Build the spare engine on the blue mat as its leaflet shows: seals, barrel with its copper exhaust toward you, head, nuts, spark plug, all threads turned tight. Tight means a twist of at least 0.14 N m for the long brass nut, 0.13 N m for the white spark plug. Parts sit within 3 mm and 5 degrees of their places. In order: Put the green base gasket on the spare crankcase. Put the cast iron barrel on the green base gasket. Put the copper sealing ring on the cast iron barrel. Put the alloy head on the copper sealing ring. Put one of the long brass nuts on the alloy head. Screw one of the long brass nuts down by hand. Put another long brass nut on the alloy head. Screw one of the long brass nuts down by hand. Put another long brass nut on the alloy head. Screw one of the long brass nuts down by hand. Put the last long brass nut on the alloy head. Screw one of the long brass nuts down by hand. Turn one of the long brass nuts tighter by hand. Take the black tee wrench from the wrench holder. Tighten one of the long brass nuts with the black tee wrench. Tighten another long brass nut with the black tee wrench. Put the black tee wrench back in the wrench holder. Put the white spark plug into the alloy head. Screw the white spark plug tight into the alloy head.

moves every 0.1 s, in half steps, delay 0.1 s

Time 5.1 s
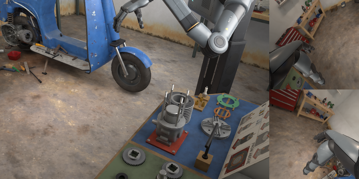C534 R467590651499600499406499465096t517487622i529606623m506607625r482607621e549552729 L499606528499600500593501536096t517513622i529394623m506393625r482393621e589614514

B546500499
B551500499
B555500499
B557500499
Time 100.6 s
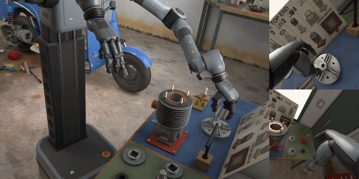C534 R490604445508599489554486417096t517487622i529606623m506607625r482607621e390546439 L606666470500600500426501567032t516487624i526421625m506456574r487460567e556608572

L498508501
L500520503
L500538503503500500500
L498552504
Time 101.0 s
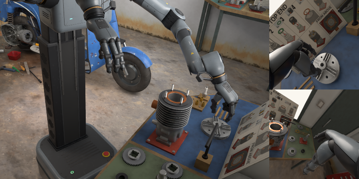C534 R490604445508599489554486417096t517487622i529606623m506607625r482607621e390546439 L606671471500600501426500567032t516487624i526421625m506456575r487460567e555609571

L497552502
L498542501
L500528500
L501518502
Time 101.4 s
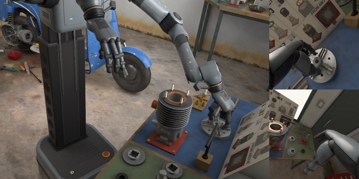C534 R490604445508599489554486417096t517487622i529606623m506607625r482607621e390546439 L605680471500600501426500567032t516487624i526421625m506456575r487460567e553613569

hold
L500502500
hold
Lt500495500i499505500
hold
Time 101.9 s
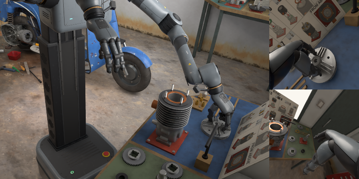C534 R490604445508599489554486417096t517487622i529606623m506607625r482607621e390546439 L605681471500600501426500567030t516486624i526422625m506456575r487460567e553613568

Lt500495500i499505500
Lt500495500i499506500
Lt500495500i499506500
Lt501499500i500502500
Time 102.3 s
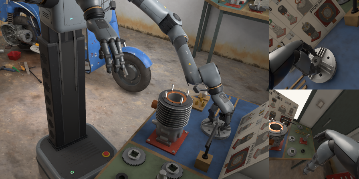C534 R490604445508599489554486417096t517487622i529606623m506607625r482607621e390546439 L605681471500600501426500568022t516481624i526428626m506456575r487460567e553613568

Lt501490498i499510498m500500498r500500498
Lt502479495i498520494m500500497r500500497
Lt503469490i497529488m500500497r500500497
Lt503474492i498525490m500500497r500500497
Lt503477493i498522492m500500497r500500497
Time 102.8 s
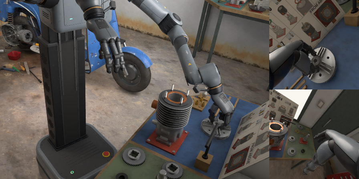C534 R490604445508599489554486417096t517487622i529606623m506607625r482607621e390546439 L605682471500600501426500567016t515476623i525433624m506456572r487460564e553613568

Lt505474493i498525491m500500497r500500497
Lt505471491i498528489m500500497r500500497
Lt505470490i497529488m500500497r500500497
Lt505473492i498526490m500500497
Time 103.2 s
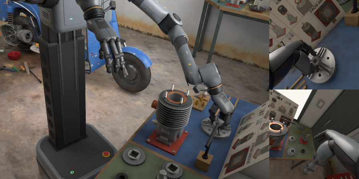C534 R490604445508599489554486417096t517487622i529606623m506607625r482607621e390546439 L605682471500600501426500567015t515476623i525433624m506456568r487460560e553613568

L498492501t506470490i498529488m500500497r500499498
L498480501m500500497r500499498
L500458500
L500430500498504501500m500499498r500499499e522468519
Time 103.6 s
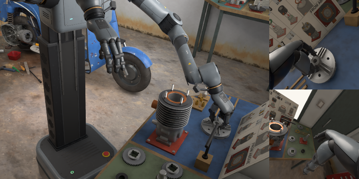C534 R490604445507599489554486417096t517487622i529606623m506607625r482607621e390546439 L605679471500600501426499567015t514476623i525433624m506456565r487459558e554612570

L500406500498508501500
L500392500500510500500
L500388500500512500500
L500390500500512500500
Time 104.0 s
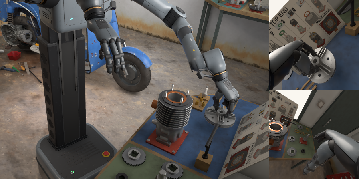C534 R490604445508599489554486417096t517487622i529606623m506607625r482607621e390546439 L605660471500600500430500572016t514476623i525433624m506455563r487458557e559603575

L496390498500512500500
L489392496500512500500
L474396492500512500500e515456504
L458402487500514503500e513460500
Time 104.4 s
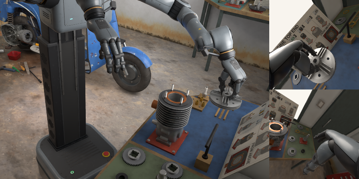C534 R490604445507599489554486417096t517487622i529606623m506607625r482607621e390546439 L604637471500600500437500578016t514476623i525433624m506455563r487458557e562594576

L441416482500514503500e508472494
L426430475500512500500t508470490r500499499e506478488
L417444472500510500500
L417454472500510500500
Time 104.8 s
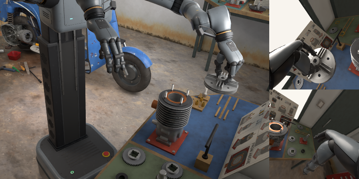C534 R490604445507599489554486417096t517487622i529606623m506607625r482607621e390546439 L590621466500600500445500583016t514476623i525433624m506455563r486457556e564589574

L426462475500510500500
L438472481500508500500
L455488486498506501500
L471506492500506503500
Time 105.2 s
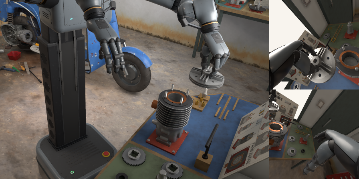C534 R490604445508599489554486417096t517487622i529606623m506607625r482607621e390546439 L575615461500600500450501587016t515476623i525433625m506455563r486457556e564589570

L485516496501506502500
L493516498500504500500
L497510500
L498502501
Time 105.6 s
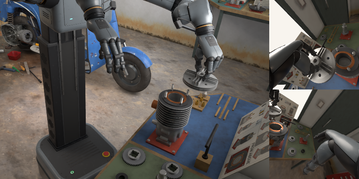C534 R490604445507599489554486417096t517487622i529606623m506607625r482607621e390546439 L572618460500600500453500589016t515476623i525433625m506455563r486457556e563591570

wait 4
L498494501
hold
hold
hold
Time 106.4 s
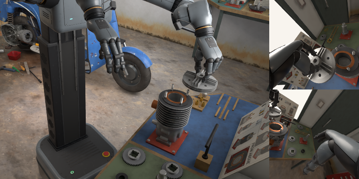C534 R490604445508599489554486417096t517487622i529606623m506607625r482607621e390546439 L572619460500600500453500588016t515476623i525433625m506455563r486457556e563591570

L489496498
L478498494
L459498488500498500500
L442500483t508470490
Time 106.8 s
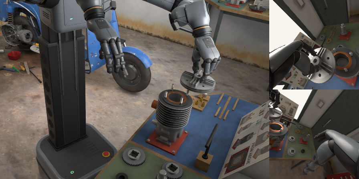C534 R490604445507599489554486417096t517487622i529606623m506607625r482607621e390546439 L567619458500600500453500588016t515476623i525433625m506455563r486457556e563592568

L436500481499498498500
L438502481499496498500
L449502486
L466504491
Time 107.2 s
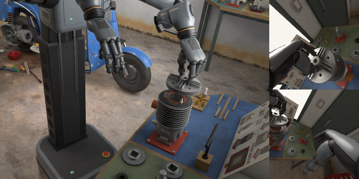C534 R490604445508599489554486417096t517487622i529606623m506607625r482607621e390546439 L555621454500600499451501587016t517476623i525433625m506455563r486457556e561595563

L481506494
L490506500500500500500
L497502502
L498498501
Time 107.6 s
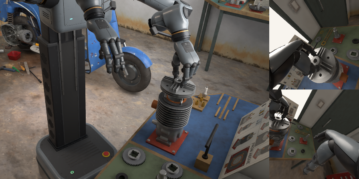C534 R490604445507599489554486417096t517487622i529606623m506607625r482607621e390546439 L552622453501600500451501587016t517476623i525433625m506455563r486457556e560596562

hold
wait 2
L500500500
L500504500
L500506500
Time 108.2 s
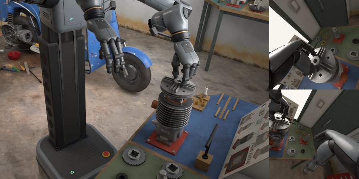C534 R490604445508599489554486417096t517487622i529606623m506607625r482607621e390546439 L552623453500600500451501587016t517476623i525433625m506455563r486457556e560596561

L500506503
L500508503
L498508501502498499500
hold
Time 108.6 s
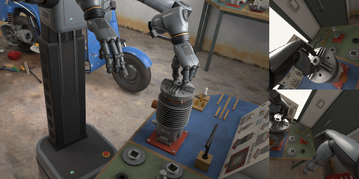C534 R490604445508599489554486417096t517487622i529606623m506607625r482607621e390546439 L552626453501600500451501587016t516476623i525433625m506455563r486457556e560597562

L500496503500500500500
L500496503
hold
hold
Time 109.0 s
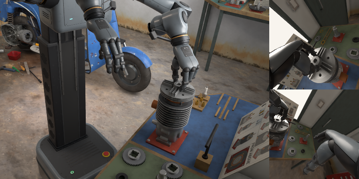C534 R490604445508599489554486417096t517487622i529606623m506607625r482607621e390546439 L552626453501600500451500587016t516476623i525433625m506455563r486457556e560597562

L498502501e501496502
L498510501e501498502
L500514500
L500516500
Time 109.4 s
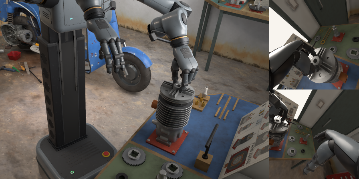C534 R490604445507599489554486417096t517487622i529606623m506607625r482607621e390546439 L552629453501600500451500587016t516476623i525433625m506455563r486457556e560598562

L498512501
L498512501t505477493i498522492
L498508501499498498500t501492498i499508498
Lt500501500i500499500
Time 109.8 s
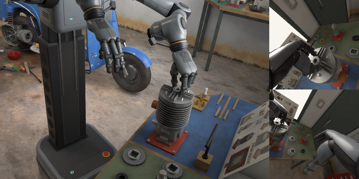C534 R490604445508599489554486417096t517487622i529606623m506607625r482607621e390546439 L552631453501600500450501587016t515477623i525432625m506455563r486457556e559599562

Lt500501500i500499500
Lt501502500i500499500
Lt501503500i500498500
Lt501506500i500495500m500501502r500501502
Lt502505500i501494500m500501506r500501505
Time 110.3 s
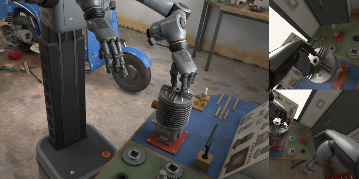C534 R490604445508599489554486417096t517487622i529606623m506607625r482607621e390546439 L552631453501600500450501587022t515481623i526429625m506455563r486457556e559599562

Li500494500r500501505
Lt502501501m500500506r500501505
Li500501500m500500507r500502507
L500492500t501494500i500505500m500500505r500501505
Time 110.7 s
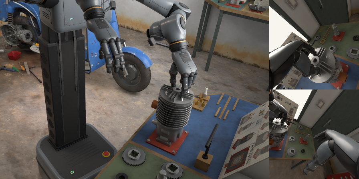C534 R490604445508599489554486417096t517487622i529606623m506607625r482607621e390546439 L552631453501600500450501587026t517483624i526424625m506456572r487459564e559599563

L500482500t501488498i499511498m500501500r500501500
L500464500t500488498i499510498m500500497r500500497
L500452500t501493499
L500452500t500502501i500498501m500500497r500500497
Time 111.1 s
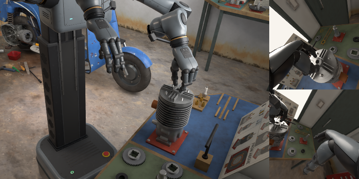C534 R490604445508599489554486417096t517487622i529606623m506607625r482607621e390546439 L552624453501600499450501587010t517472622i525435623m506456571r487460563e560596562

L501462502t500509501i501492502m500500504r500500503
L500470500r500500504
L500482500
L500492500
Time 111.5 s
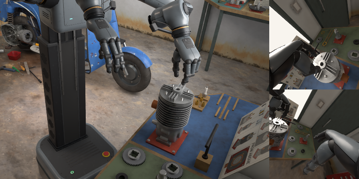C534 R490604445508599489554486417096t517487622i529606623m506607625r482607621e390546439 L552618453501600500450501587022t517480623i526427625m506456575r487460566e561594560

Li500499500
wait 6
L500500500
hold
hold
L504504509500506500500
L511508522500512500500t500499500i500501500
